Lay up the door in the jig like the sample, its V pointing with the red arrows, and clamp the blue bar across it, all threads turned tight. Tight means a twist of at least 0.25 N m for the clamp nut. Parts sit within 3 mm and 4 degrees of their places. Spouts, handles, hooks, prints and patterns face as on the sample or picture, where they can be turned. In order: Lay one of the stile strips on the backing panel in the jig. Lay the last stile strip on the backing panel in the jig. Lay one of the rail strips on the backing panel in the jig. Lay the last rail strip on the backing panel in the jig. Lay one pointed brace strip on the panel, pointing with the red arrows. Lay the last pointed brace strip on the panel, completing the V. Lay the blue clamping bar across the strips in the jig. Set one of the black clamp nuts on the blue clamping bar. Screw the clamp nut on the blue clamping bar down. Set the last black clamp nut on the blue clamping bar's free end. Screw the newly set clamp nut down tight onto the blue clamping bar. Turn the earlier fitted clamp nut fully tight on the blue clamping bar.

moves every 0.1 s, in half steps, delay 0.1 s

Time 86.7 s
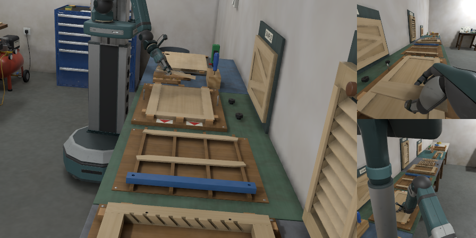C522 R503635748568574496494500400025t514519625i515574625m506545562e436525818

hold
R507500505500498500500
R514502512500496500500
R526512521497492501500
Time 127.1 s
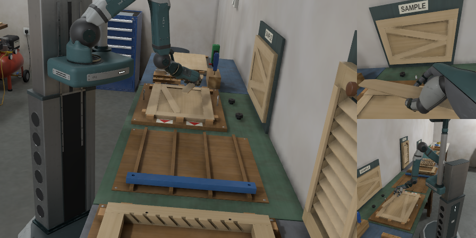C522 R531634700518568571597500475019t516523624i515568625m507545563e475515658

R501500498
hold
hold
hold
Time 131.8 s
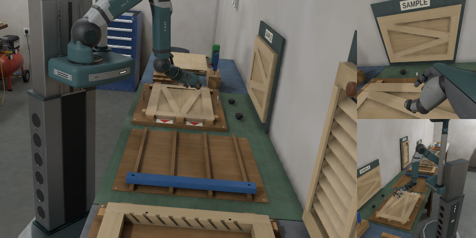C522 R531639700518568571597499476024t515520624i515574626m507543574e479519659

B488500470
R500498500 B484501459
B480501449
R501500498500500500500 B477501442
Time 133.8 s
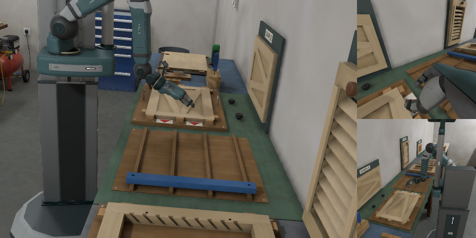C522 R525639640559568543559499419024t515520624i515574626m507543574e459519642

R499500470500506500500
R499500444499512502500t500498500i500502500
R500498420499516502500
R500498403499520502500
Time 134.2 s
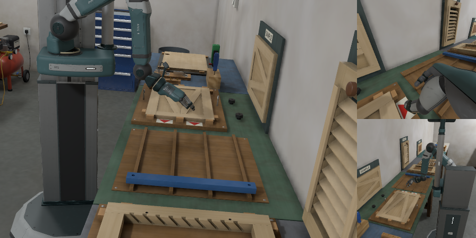C522 R525639631561569539554499416026t515518624i515576626m507543574e458519638

R499498396499520502500
R498500393497520501500
R498500393497520501500
R498498392499520502500
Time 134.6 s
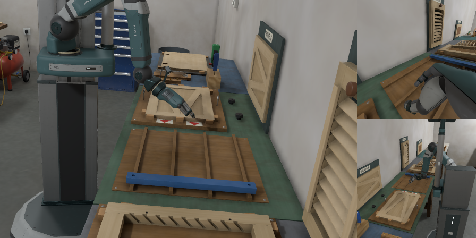C522 R525639608566570529541499409027t515518624i515576626m507543574e456519629

R498498392499518502500
R497500391499518504500
R497500391499518502500
R498498393499516502500
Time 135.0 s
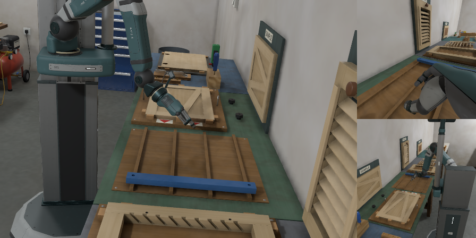C522 R526639585567571520528500404027t515518624i515576626m507543574e453521619

R498498393499516502500
R496498393499516502500
R496500393499514502500
R496500393499514504500
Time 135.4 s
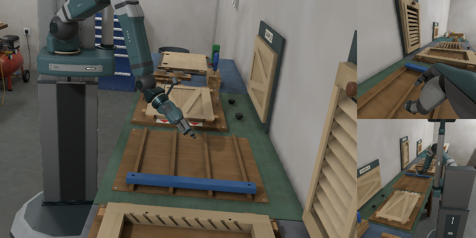C522 R526639562568572512517500401027t515518624i515576626m507543574e450525611

R498498392499512502500
R498498393499512502500
R496498393499512502500
R496498393499512502500
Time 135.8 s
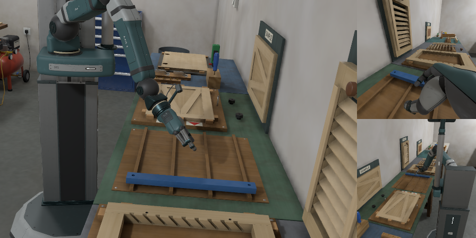C522 R526638539568573505508500400027t515518624i515576626m507543574e448531602

R497502395499510502500
R496518408499510502500
R496536425500508500500
R496540455
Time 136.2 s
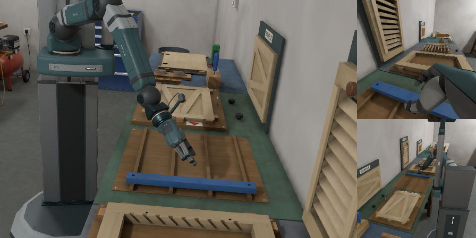C522 R526641518567574501500501400027t515518624i515576626m507543574e446541594

R497532481
R497518497
hold
hold
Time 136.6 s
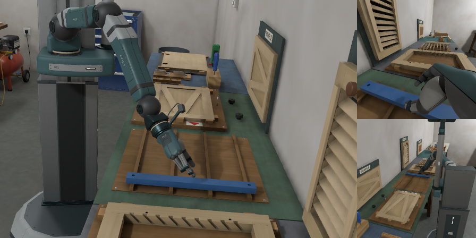C522 R526647514567574499499500400027t515518624i515576626m507543574e447549591

R498500499500500500500
R500502500
R500512500
R500522500
R498534499
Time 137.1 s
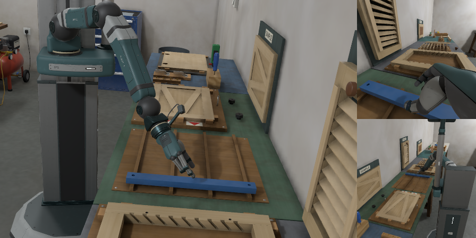C522 R526648514567574499499500400027t515518624i515576626m507543574e447550591

R498542499
R498538499
R500526500
R500510500
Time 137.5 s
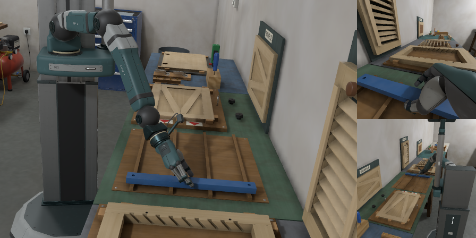C522 R526656514567574499499500400027t515518624i515576626m507543574e448556590

hold
hold
Rt500511500i500489500
Rt500505499i500495499
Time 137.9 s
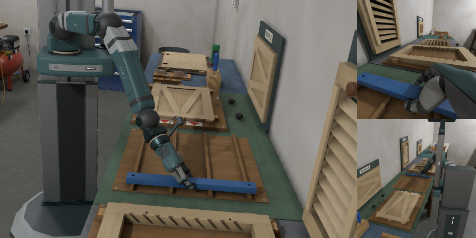C522 R526657514567574499499500400027t515518624i515576626m507543574e448557590

Rt500504500i500496500
Rt500503499i500495499
Rt501510498i502488498m500500498
Rt501517496i502482495m500500497
R500500500t502518496i503481495m500500497
Rm500500497
Rt502518496m500500497
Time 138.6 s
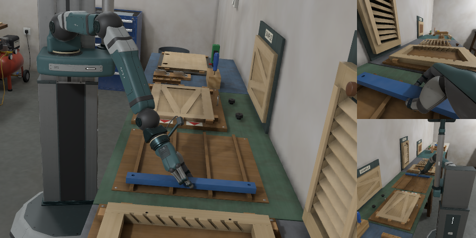C522 R526658514567574499499500400017t515523624i516569625m507543570e448557589

Rm500500497
Rm500500497
R498494499
R498482499m500500497
R500462500
R500442500
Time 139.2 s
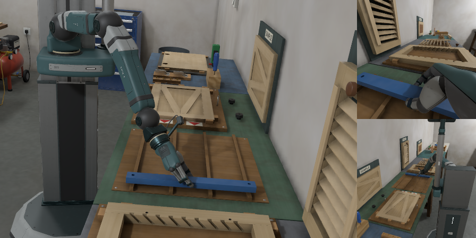C522 R526656514567574499499500400017t515524624i516569625m507543566e448556590

R500426500m500501498
R499422502
R500432500
R500452500
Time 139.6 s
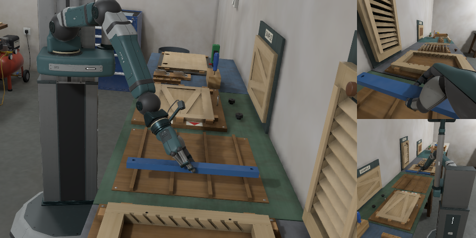C522 R526642514567574499499500400018t515524624i516569625m507544563e446545592

R500474500
R502488501
hold
hold
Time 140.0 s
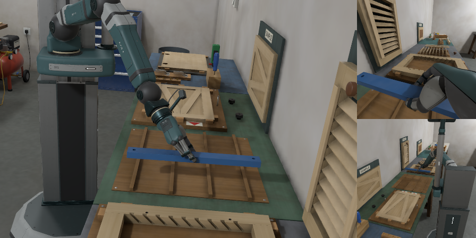C522 R526635514567574499499500400018t515524624i516569625m507544563e445540593

hold
B499500500
B495500499
B489500497
B482500496
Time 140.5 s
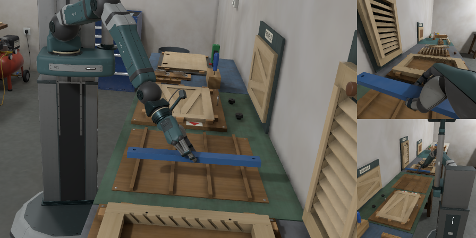C522 R526635514567574499499500400018t515524624i516569625m507544563e445540594

B476500495
B471500494
R497498501 B466500493
B460500492
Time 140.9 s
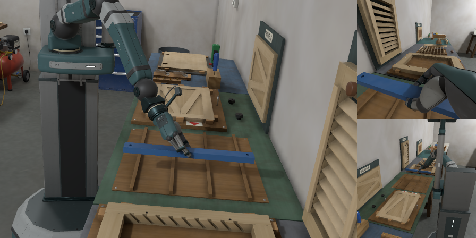C522 R521635522567574498497500400018t515524624i516569625m507544563e442540603

B455500490
B451500489
B447501488
B443501487
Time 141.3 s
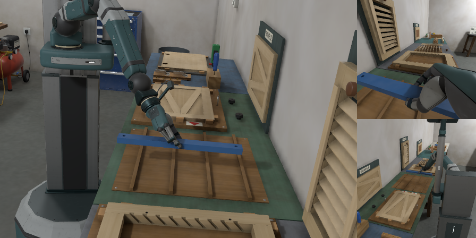C522 R514635537567574496494500400018t515524624i516569625m507544563e437540620

B439501487
B436501487
B433501485
B431501485
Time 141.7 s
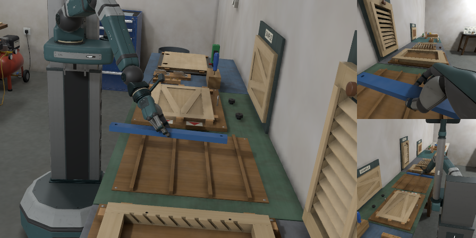C522 R504635558567574493490500401018t515524624i516569625m507544563e430540644

B429501485
Rt503518495 B428501484
B427501484
B427501484
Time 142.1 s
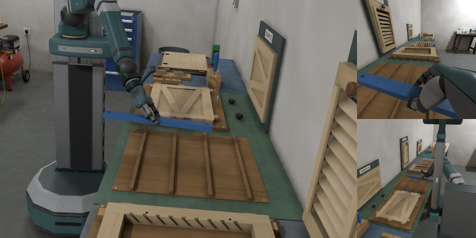C522 R493635583566574490485500401018t515524624i516569625m507544563e424540673

B427501484
B428501484
B429501484
B430501485
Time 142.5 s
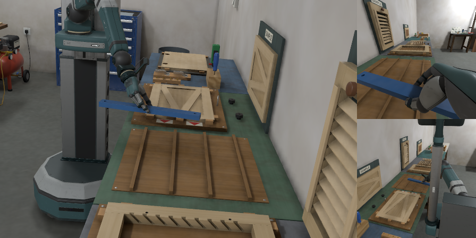C522 R484635610566574487480500402018t516524624i516569625m507544563e419540703

B432501485
B435501486
B439501486
B442501487
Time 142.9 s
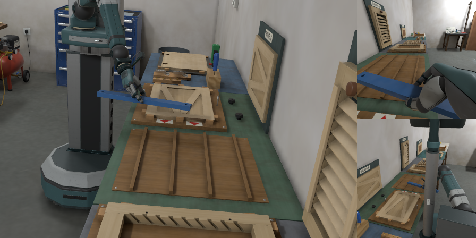C522 R476635635565574484476500403018t516524624i516569625m507544563e416540731

B446501489
B450501490
B454501491
B459501492
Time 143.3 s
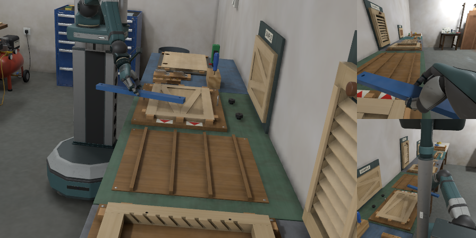C522 R471635656564574481472500404018t516524624i516569625m507544563e414540754

B464500493
B470500494
B476500494
B481500495
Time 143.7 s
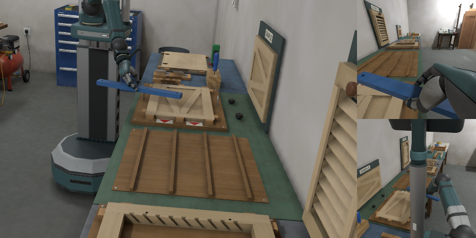C522 R468635670564574480470500405018t516524624i516569625m507544563e414540769

B487500497
B493500498
hold
hold
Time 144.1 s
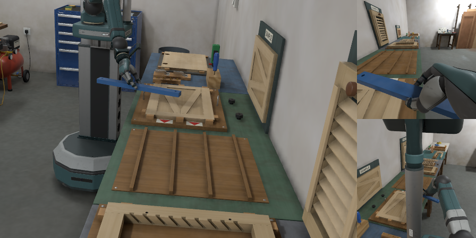C522 R467635675564574479469500405018t516524624i516569625m507544563e413540775

hold
hold
R512498507500498500500
R526498515500496500500
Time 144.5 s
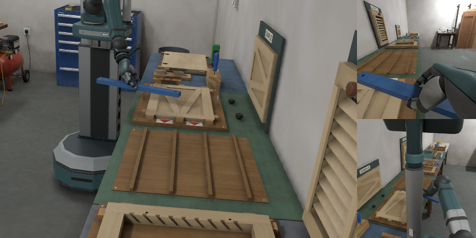C522 R467635675564574479469500405018t516524624i516569625m507544563e413540775

R550498527500492500500
R570498539500488500500
R585498547500486500500
R590498549500484500500
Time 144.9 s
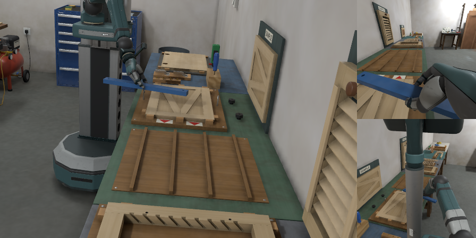C522 R477635681565574483475500403018t516524624i516569625m507544563e418540777

R594498551502484501500
R596498552502484501500
R594498551500484500500
R592500550501484498500
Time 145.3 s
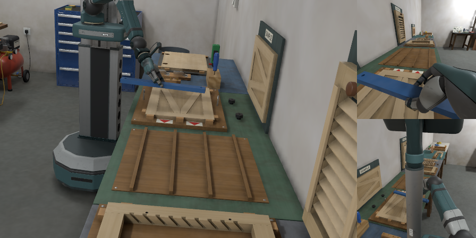C522 R497635692566575492486501401018t516524624i516569625m507544563e426541781

R585510545501486498500
R572524540500488500500
R543530526
R517526511501498498500
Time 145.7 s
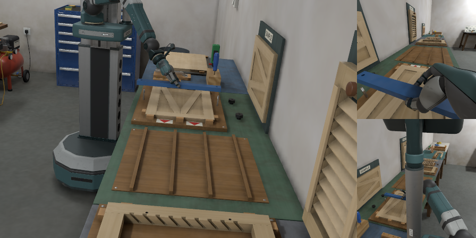C522 R515638701566575499497501400018t516524624i516569625m507544563e434547785

R503514503
R500504500
hold
hold
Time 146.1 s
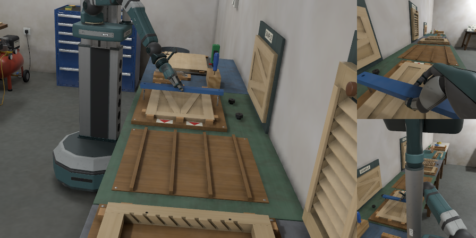C522 R517642703567575499498501400018t516524624i516569625m507544563e435550785

hold
hold
R497500501499498502500
R498502499
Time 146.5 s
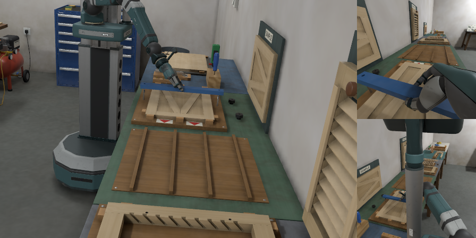C522 R517642703567575499498501400018t516524624i516569625m507544563e435550785

R498504499497498501500
R498504499497498501500
R499502502499498502500
hold
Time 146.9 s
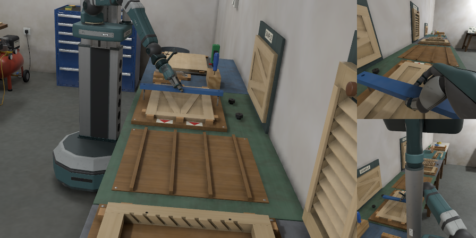C522 R517643703566575499499500400018t516524624i516569625m507544563e435551785

hold
hold
hold
R498500499499500497500
R498502499
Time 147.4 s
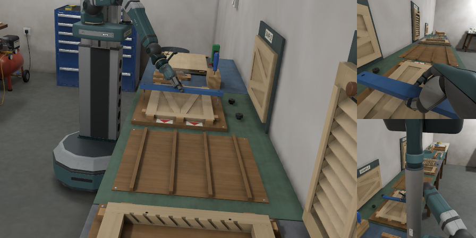C522 R517643703565576499499500400018t516524624i516569625m507544563e435551785

R498506499
R500508500
R500510500500500500500
R500510500
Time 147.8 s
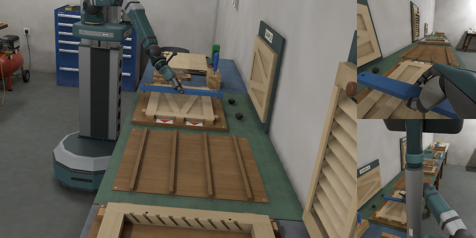C522 R517645703566575499499499400018t516524624i516569625m507544563e435552784

R500510500
R500508500
R500508500
R500506500
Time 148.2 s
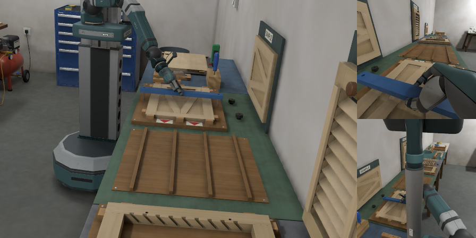C522 R517647703566575499499499400018t516524624i516569625m507544563e436554784

R499504502
R499504504
R497504503
R496504499
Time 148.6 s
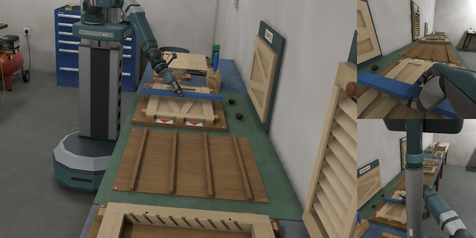C522 R517648703566575499499499400018t516524624i516569625m507544563e436555784

R497504497
R501504498
R502506501
R502506501
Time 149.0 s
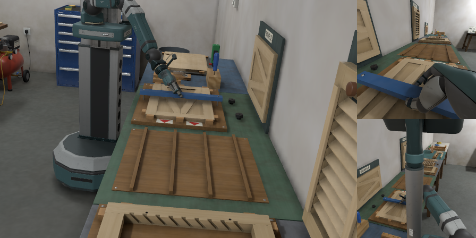C522 R517650702566575499499499400018t516524624i516569625m507544563e436556784

R499506502
R497506501
R497506501
R500508500
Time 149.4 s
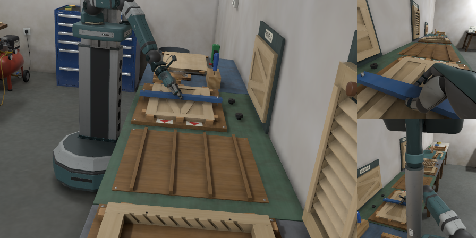C522 R517652703566575499499499400018t516524624i516569625m507544563e436558784

R500508500
R500506500
hold
hold
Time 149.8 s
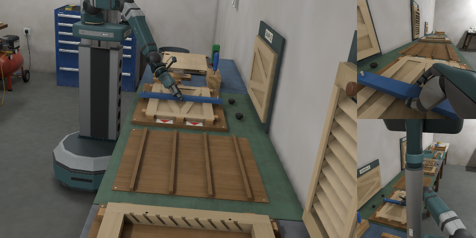C522 R517653703566575499499499400018t516524624i516569625m507544563e436559783

Rt500509498i501491498
R497502501t499500500i500499500
Rt500498500i500502500
Rt500496500i500504500
R500502500t500493500i500507500m500499503
Rt499494500i499507500m500500506
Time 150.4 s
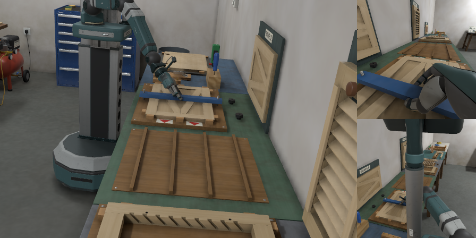C522 R517653703566575499499499400022t516521624i516572626m507544563e436559783

Rt499497500i499504500m500499507
Rm499500506
R500492500m499500505
R500480500
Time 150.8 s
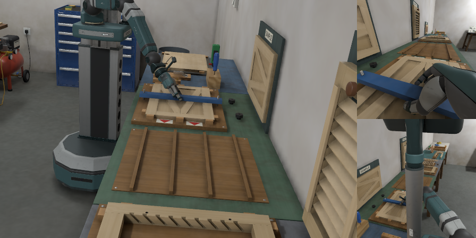C522 R517653703566575499499499400029t515516624i515578626m507543570e436559783

R500460500m500500502
R500440500
R499438502m500500501
R500452500
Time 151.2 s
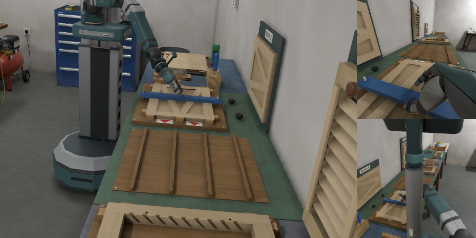C522 R517645703566575499499499400029t515516624i515578626m506544573e436553784

R500472500
hold
hold
hold
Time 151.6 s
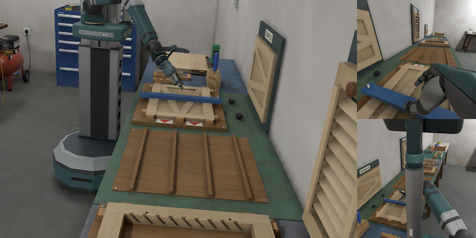C522 R517638703566575499499499400029t515516624i515578626m506544574e435547785

R498500499 B503500501
B512500501
R499500497 B525500500
B539500500
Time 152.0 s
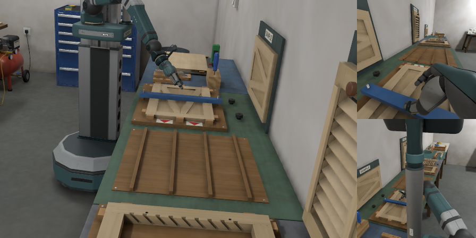C522 R517638701566575499499499400029t515516624i515578626m506544574e435547783

B549500500
B556500500
B560500499
B562500500
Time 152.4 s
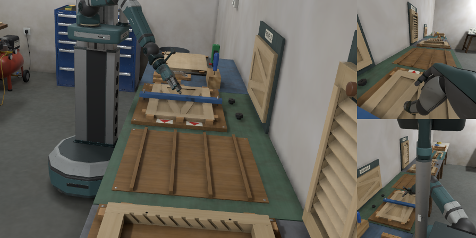C522 R515638681566575499499499400029t515516624i515578626m506544574e432548763

B560500500
B555500500
B547500500
B537500500
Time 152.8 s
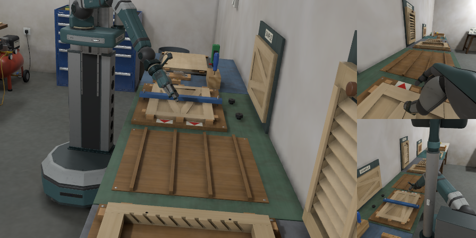C522 R512639655566575499499499400029t515516624i515578626m506544574e429548738

B524500500
B511500500
B506500503
B511500510
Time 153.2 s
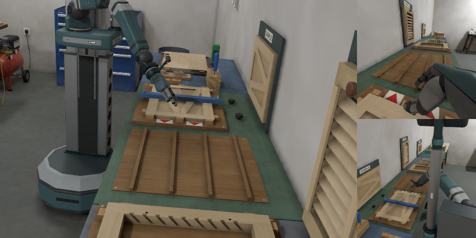C522 R510639643566575499499500400029t515516624i515578626m506544574e428548726

B522500520
R500504496 B532501529
R503502499 B541501536
B548502542
